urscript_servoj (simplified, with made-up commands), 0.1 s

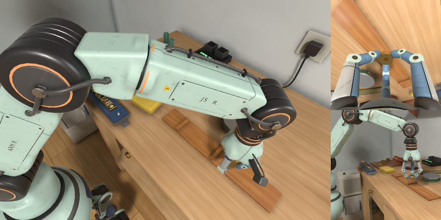R joints 41 28 79 5 67 -158, 424 -362 1068, 1 -1 -100, -43 90 -2, 28, tips 0 -22 146, 19 11 145, -19 11 145. Torso joints 277. Base. Camera 139 -393 1577, 43 46 -78, 73 -68 0
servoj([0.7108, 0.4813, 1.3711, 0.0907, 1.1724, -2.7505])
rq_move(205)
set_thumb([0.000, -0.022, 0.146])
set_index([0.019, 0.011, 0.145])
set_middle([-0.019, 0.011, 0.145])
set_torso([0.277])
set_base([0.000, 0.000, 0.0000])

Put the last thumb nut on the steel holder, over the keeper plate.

servoj([0.6389, 0.3298, 1.5872, 0.0846, 1.1101, -2.7692])
rq_move(231)
set_thumb([0.000, -0.012, 0.141])
set_index([0.006, 0.004, 0.139])
set_middle([-0.006, 0.004, 0.139])
